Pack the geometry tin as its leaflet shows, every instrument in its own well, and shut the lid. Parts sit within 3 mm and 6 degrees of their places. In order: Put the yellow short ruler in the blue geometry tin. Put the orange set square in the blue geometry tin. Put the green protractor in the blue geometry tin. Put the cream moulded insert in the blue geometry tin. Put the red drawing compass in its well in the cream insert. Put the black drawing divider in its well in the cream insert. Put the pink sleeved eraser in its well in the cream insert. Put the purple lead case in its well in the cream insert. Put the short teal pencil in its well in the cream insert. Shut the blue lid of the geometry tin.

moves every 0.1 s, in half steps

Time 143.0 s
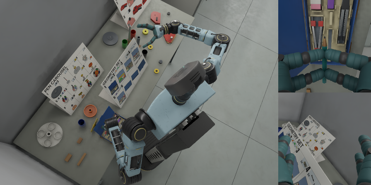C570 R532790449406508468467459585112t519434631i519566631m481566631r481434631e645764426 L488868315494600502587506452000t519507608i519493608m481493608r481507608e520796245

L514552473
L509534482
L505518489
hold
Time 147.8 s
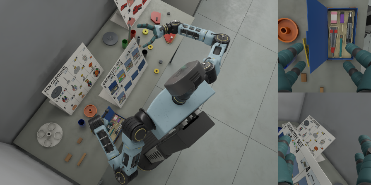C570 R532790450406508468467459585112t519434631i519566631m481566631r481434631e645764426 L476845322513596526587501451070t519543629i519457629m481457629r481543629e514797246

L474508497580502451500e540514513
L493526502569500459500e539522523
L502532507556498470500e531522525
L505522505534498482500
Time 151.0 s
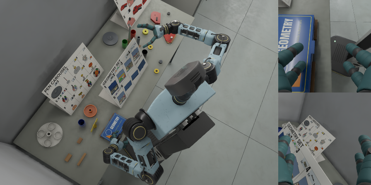C570 R532790449406508468467459585112t519434631i519566631m481566631r481434631e645764426 L508875305534570562588500452070t519543629i519457630m481457630r481543629e546791247

hold
hold
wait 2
L499504498
L499500498t500505502i500495502m500495502r500505502
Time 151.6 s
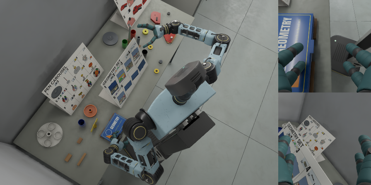C570 R533790449406508468467459585112t519434631i519566631m481566631r481434631e645764426 L508876304534571562588501452070t519543629i519457630m481457629r481543629e546791248

L497476495
L496446493m500494502e516478488
L493410488i500499500e532468490
L488388482m500499500e550474507
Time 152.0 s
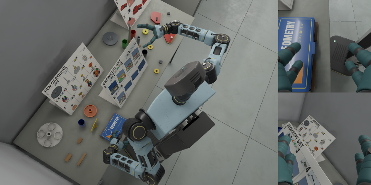C570 R532790449406508468467459585112t519434631i519566631m481566631r481434631e645764426 L508871304534571562588500452080t519548631i519452631m481451631r481548631e549788246

L486378475m500501500e557484526
L485380471e555498540
L488400474e541506540
L489424478e524506525
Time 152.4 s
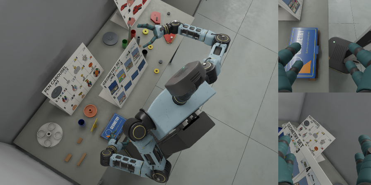C570 R533790449406508468467459585112t519434631i519566631m481566631r481434631e645764426 L505849299534571562588500452080t519548631i519452631m481451631r481548631e557786251

L494456486
L496478491
hold
hold
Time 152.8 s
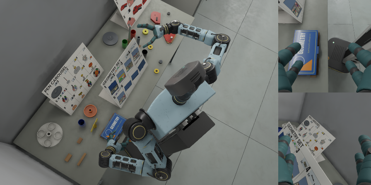C570 R532790449406508468467459585112t519434631i519566631m481566631r481434631e645764426 L504844298534571562588500452080t519548631i519452631m481451631r481548631e559787252

hold
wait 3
L498500499
hold
hold
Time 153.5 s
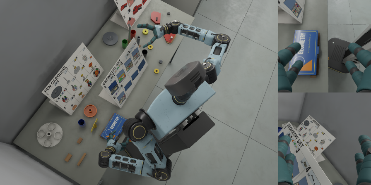C570 R532790449406508468467459585112t519434631i519566631m481566631r481434631e645764426 L504844298534571562588499452080t519548631i519452631m481451631r481548631e558787252

L499500498
hold
hold
hold
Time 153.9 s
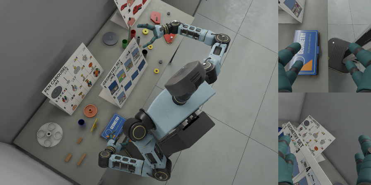C570 R532790449406508468467459585112t519434631i519566631m481566631r481434631e645764426 L504844298534571562588499452080t519548631i519452631m481451631r481548631e558787252

hold
hold
hold
hold
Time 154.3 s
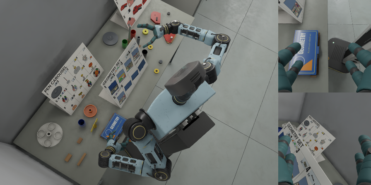C570 R532790449406508468467459585112t519434631i519566631m481566631r481434631e645764426 L504844298534571562588499452080t519548631i519452631m481451631r481548631e558787252

done
